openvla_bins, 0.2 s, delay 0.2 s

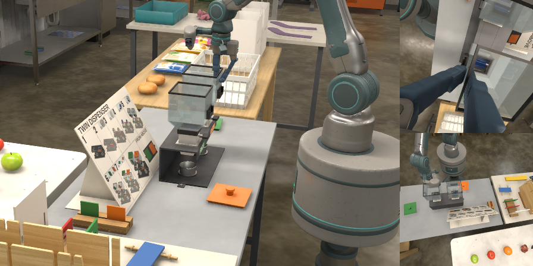R 65 -182 2014, -4 92 39, -97 -13 19, 2. Base. Camera 888, 4 -92 -38

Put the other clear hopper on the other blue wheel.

128 131 130 128 128 128 0 128 128 128
